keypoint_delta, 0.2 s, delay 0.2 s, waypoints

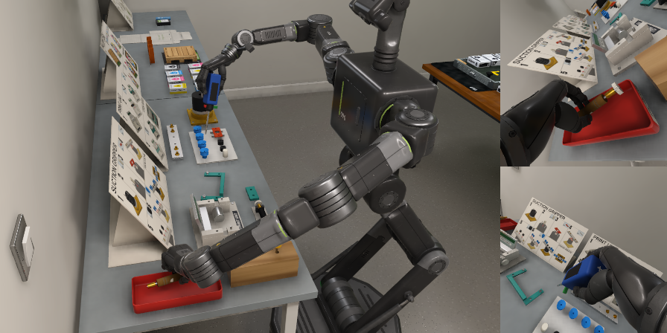R -130 682 1512, -14 92 -36, -88 -28 -39, 36, tips 15 20 124, 24 71 125, 7 71 125, -10 43 56, -22 42 51. L -167 896 835, -25 96 15, 42 25 -87, 15, tips 15 -31 124, 24 -61 125, 6 -62 125, -10 -43 56, -22 -42 51. Base. Camera 964, 1 55 83, 100 -2 0

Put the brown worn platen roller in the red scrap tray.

R500498499488498497513506507t504539486i497479494m499481492r500499500l501499501 L501518501494496513506503488t501487496i499506498m500507498r500501500l500500500 B501500500
